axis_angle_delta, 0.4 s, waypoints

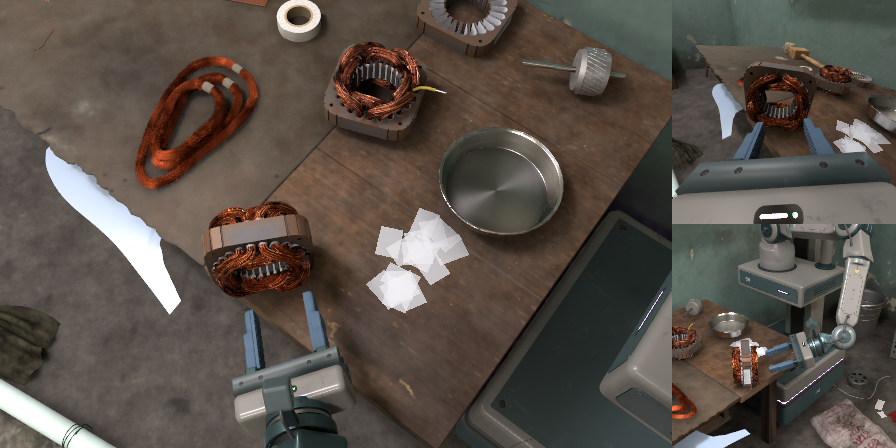R 473 349 57, 72 -62 -30, -59 -78 21, 56. Camera 276 497 782, 27 -34 -90, -78 -62 0

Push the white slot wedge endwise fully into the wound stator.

position: -3.3 2.8 2.1; gripper: 11.0
